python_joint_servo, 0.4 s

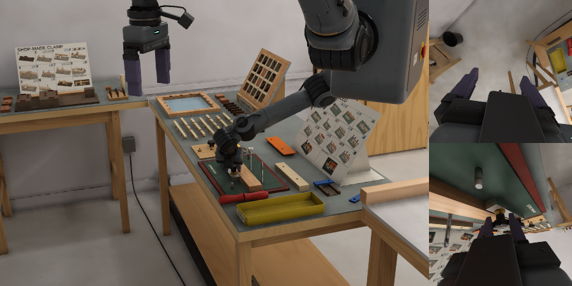R joints 34 17 -56 55 -10 -83 -53, 553 -294 63, 17 -62 -77, 97 26 0, 37. L joints 0 135 4 111 -74 43 119, 371 466 593, 0 0 -100, 0 -100 0, 94. Torso joints 742. Base. Camera -260 1364 883, 44 -82 -36, -89 -46 -2
right.servo_j([0.586, 0.300, -0.979, 0.954, -0.182, -1.441, -0.934])
right.gripper.move(0.037)
left.servo_j([0.003, 2.354, 0.071, 1.938, -1.290, 0.745, 2.076])
left.gripper.move(0.094)
torso.move(0.742)
base.move(0.000, 0.000, 0.000)

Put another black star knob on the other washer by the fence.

right.servo_j([0.588, 0.295, -0.982, 0.937, -0.183, -1.425, -0.937])
right.gripper.move(0.056)
left.servo_j([0.003, 2.355, 0.071, 1.937, -1.290, 0.745, 2.075])
